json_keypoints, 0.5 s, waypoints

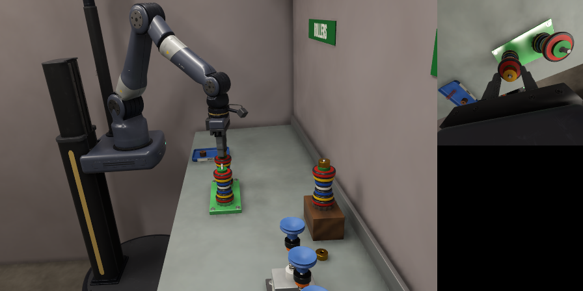R 440 -258 150, 0 0 -100, -17 -99 0, 44. Base. Camera 487 -1329 580, -5 93 -36, 100 2 -9
{"arm": {"points": [440.3, -257.8, 269.5, 445.5, -226.1, 149.6, 434.5, -289.2, 149.5]}, "base": [0.0, 0.0, 0.000]}

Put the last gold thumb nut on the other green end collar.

{"arm": {"points": [409.9, -250.9, 329.2, 415.2, -220.3, 209.0, 404.1, -283.4, 209.5]}}
